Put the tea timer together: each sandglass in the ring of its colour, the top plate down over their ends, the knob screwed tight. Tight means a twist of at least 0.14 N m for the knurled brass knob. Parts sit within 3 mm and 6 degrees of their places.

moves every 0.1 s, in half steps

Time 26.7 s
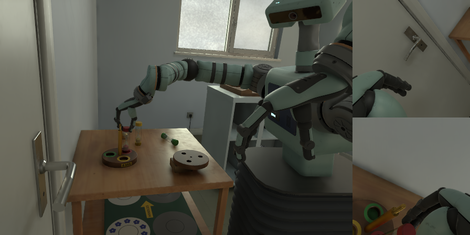C516 R464570440500600500404500527019t513522605i518552605m504555605e515523504 L538532324500600500600500509080t513510603i518411604m503410605e621526305

R501508503
hold
hold
hold
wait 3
R502498504
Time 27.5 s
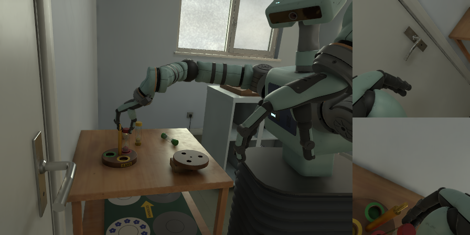C516 R464571440500600500404500527019t513522605i518552605m504555605e515524504 L538532324500600500600500509080t513510603i518411604m503410605e621526305

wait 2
Ri500497499
Rt500503500i500499500m500499500
R501500503t500499500i500501500m500501500
hold
R503498502t500498500i500502500m500502500
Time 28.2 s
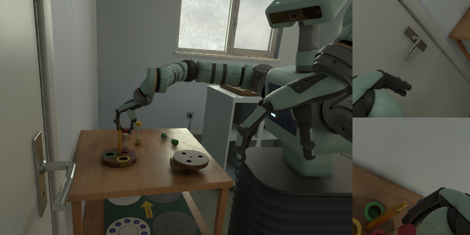C516 R464571440500600500404500527021t513521605i518553605m504556605e515524504 L538532324500600500600500509080t513510603i518411604m503410605e621526305

Rt500498500i500503500m500503500
R503492502t500497500i500504500m500504500
R502478504t500492500i500511500m500509500
R502462508t500490500i500513500m500510500
R510460527500492500500t500492500
